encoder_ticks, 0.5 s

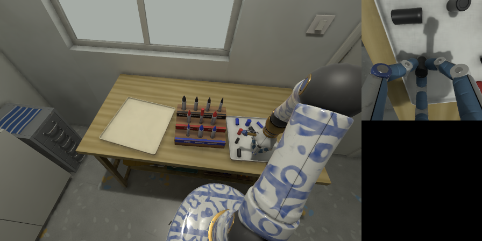R joints 19 33 -3 118 5 30 10, 432 -150 41, 0 1 -100, 81 -59 -1, 14, tips 0 -15 146, 12 7 146, -14 8 146. Torso joints 534. Base. Camera 15 161 751, 61 8 -79, 13 -99 0
2269,2422,2010,3391,2101,2384,2157,14,0,-15,146,12,7,146,-14,8,146,534,0,0,2048

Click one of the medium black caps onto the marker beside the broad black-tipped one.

2214,2308,1998,3369,2085,2520,2216,1,0,-5,142,0,1,140,-3,1,140,534,0,0,2048
